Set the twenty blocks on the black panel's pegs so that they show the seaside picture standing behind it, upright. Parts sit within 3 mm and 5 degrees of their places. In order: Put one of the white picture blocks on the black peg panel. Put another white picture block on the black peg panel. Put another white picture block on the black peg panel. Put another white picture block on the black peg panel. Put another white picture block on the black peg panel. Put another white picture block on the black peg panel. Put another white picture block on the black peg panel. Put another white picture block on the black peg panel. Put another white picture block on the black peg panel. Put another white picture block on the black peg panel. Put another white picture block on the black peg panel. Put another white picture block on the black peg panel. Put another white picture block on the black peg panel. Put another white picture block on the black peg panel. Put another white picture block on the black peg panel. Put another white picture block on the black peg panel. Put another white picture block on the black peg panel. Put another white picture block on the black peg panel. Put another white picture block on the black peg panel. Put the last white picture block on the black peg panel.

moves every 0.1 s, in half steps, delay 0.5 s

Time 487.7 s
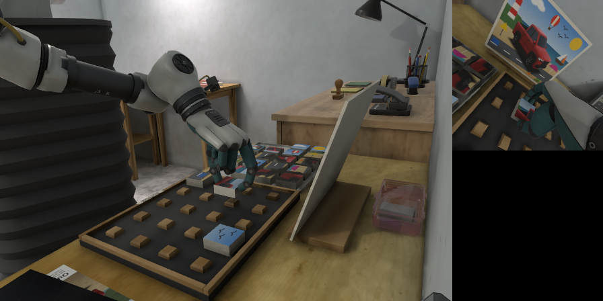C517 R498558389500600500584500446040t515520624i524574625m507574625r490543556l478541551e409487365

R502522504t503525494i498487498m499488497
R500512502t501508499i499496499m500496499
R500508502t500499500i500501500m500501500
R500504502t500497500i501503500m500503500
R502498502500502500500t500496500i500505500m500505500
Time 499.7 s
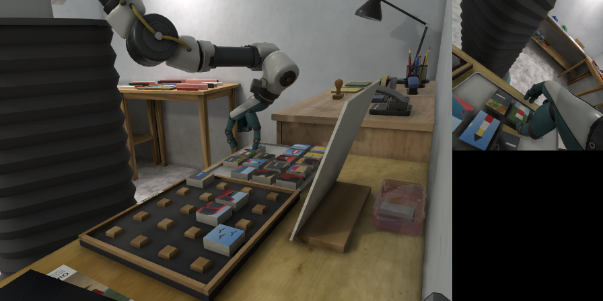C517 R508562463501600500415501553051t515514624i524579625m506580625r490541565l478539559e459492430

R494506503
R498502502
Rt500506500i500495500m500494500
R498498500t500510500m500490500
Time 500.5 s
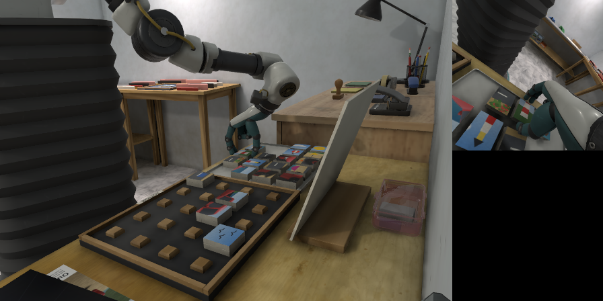C517 R508567463498600502416497555045t515516625i524577626m506576625r490541565l478539559e462490433

R496458498496508496500t504540486i498480495m499481493l501501497
R497464494498524498500m499481493r500500497
R495476487498542500500t504539486i498479495m499479493r500500497l500500498
R498484480500566500500l500500498
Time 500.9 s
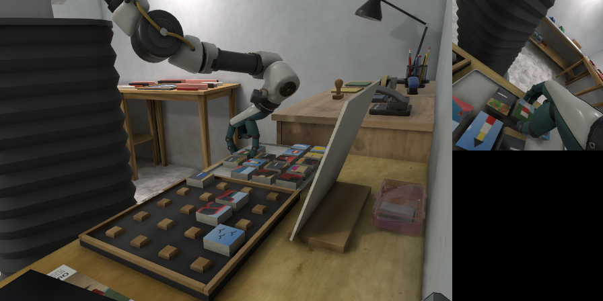C517 R508565463498600502416498555042t515517625i524575626m506575626r490541565l478539559e461491431

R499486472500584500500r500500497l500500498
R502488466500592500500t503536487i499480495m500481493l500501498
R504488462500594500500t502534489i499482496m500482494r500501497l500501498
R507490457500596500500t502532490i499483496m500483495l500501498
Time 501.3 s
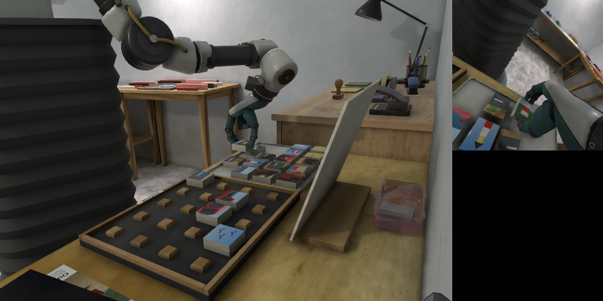C517 R508559462500600500426500567040t516520624i524575625m506574625r490541562l479540556e455495424

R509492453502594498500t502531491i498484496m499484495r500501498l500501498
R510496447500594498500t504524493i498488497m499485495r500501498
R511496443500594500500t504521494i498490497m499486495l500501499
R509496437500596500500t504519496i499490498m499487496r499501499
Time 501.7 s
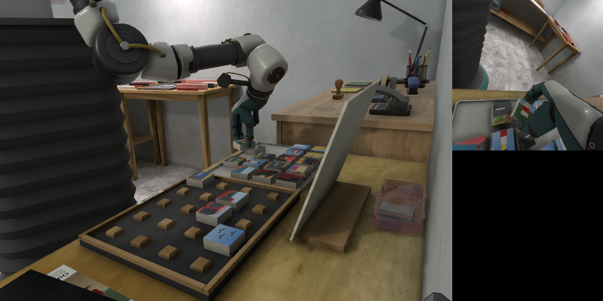C517 R509557454499600499485501599035t515522624i524571625m507574626r490541558l478541553e444499404

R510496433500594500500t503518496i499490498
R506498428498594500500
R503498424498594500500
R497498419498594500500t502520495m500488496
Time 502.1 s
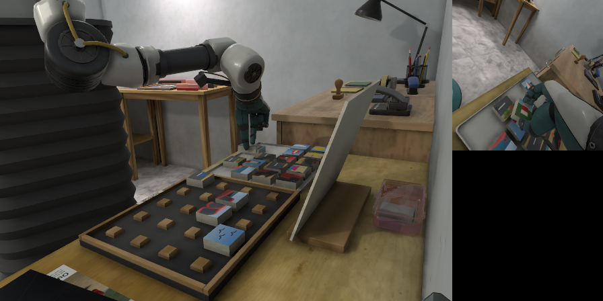C517 R511556443499600500547500588035t515523624i523572625m506574626r490542556l478542551e432499389

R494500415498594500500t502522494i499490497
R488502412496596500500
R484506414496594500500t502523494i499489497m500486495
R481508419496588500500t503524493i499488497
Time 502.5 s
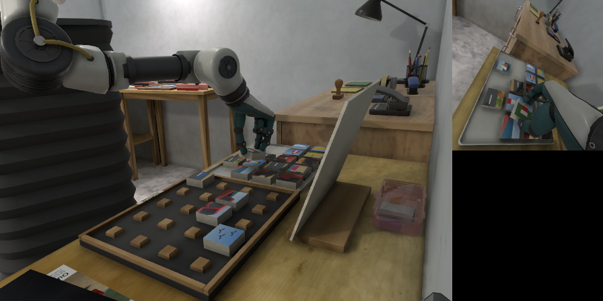C517 R512556431499600501587500550036t515522624i523572625m506574626r489543556l478542551e420498382

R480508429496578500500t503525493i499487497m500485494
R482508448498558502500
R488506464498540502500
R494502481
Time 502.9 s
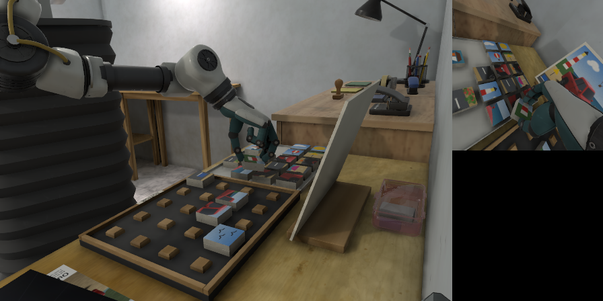C517 R509556412500600502598500481035t515522624i524572625m506574626r489543556l478542551e414497380

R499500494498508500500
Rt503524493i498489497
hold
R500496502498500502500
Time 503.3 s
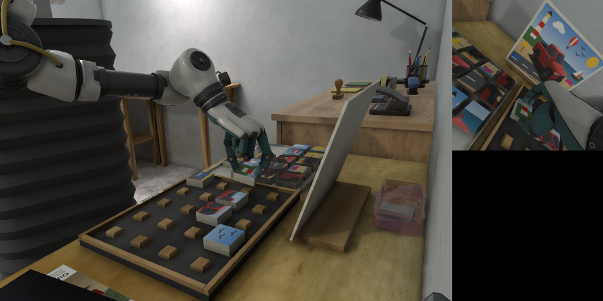C517 R506558403500600501586501449035t515522624i524571625m507574626r489543556l478542551e413497380

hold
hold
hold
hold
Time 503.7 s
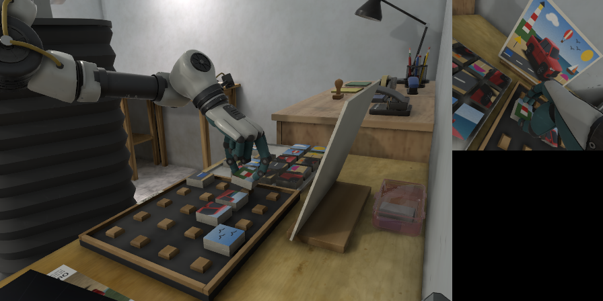C517 R506558402500600501584500446035t515523624i523572625m507574626r489543556l478542551e413497380

R500498504
R502500504
hold
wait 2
R495500509488502483500
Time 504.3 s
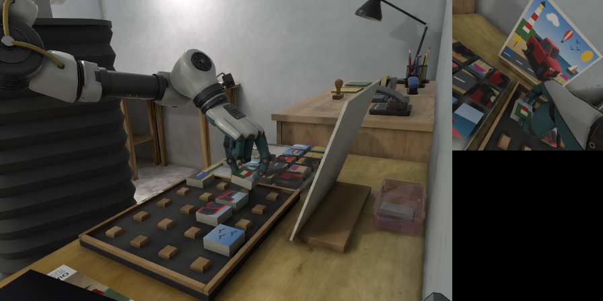C517 R506558402500600500584500446035t515523624i523572625m507574626r489543556l478542551e413497380

R488502515475502469500
R486512517479502473500
R495516509
R502518502
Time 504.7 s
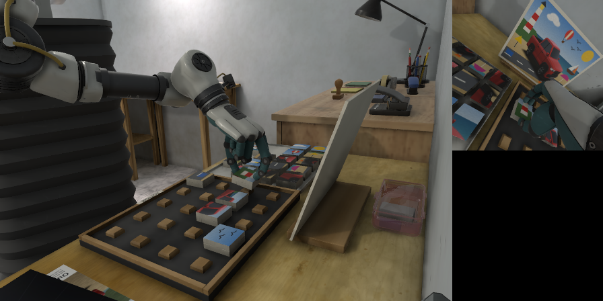C517 R506558402500600500584500446035t515523624i523572625m507574626r489543556l478542551e413497381

R502514500
R500510502
R500506502
hold
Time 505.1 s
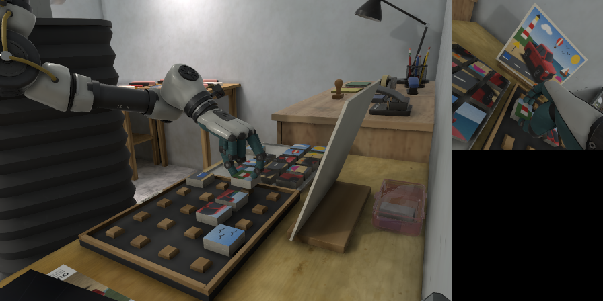C517 R505561404515598488582481446035t515523624i523572625m507574626r489543556l478542551e406501389

hold
hold
Rt502512498i500494499m499492498
Rt500501500i500501500m500499500
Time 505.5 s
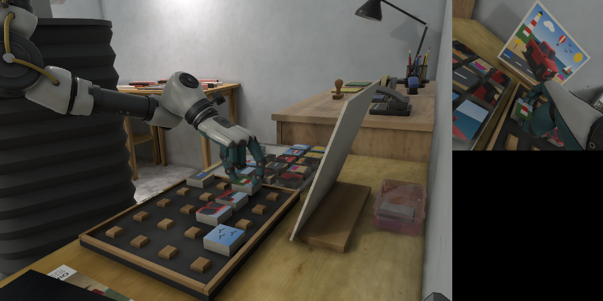C517 R505563403515598488582481446035t515523624i523572625m507574626r489543556l478542551e406501390

Rt500498500i500502500m500502500
R500496502t500496500i500504500m500505500
R500488502t500492500i500506500m500507499r500499502l500499501
R500480500502500502500t500493500m500504499r501497503l501498505
R506470499512500516500t500496500m500501499r500498506l500499503
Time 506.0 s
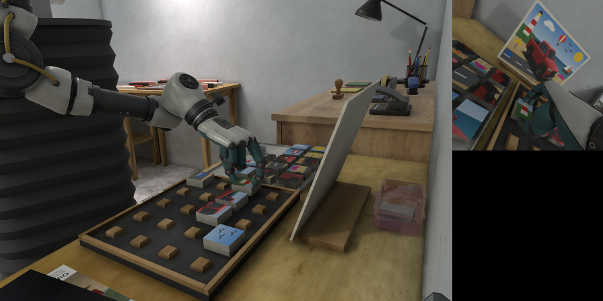C517 R505563403515598488582481446036t515522624i523572625m506575626r489543556l478542551e406501390

R514466504523500529500m500499500r500499504l501498505
R528472521519498526500l501499504
R542486539r500500502
R564498558r500500502
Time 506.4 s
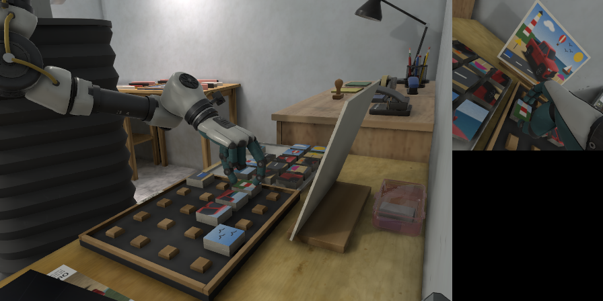C517 R505562403515598489582482446047t515517624i523577625m507580625r490542557l478541552e406500389

R580502572r500500502l500500502
R588506579r500500502
R590508579r500500502
R588508577500498498500r500500502
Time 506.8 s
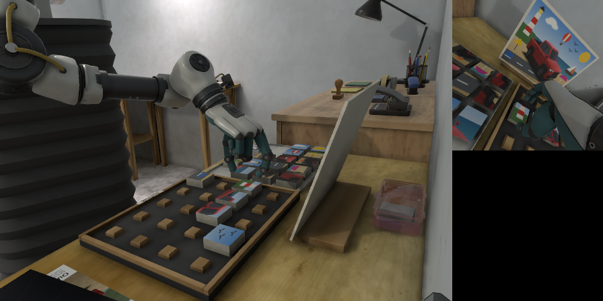C517 R508557405500600500584500445050t515514624i523579625m507580625r490540562l478539557e415500386

R586508576
R579510569
R568510560
R549508544
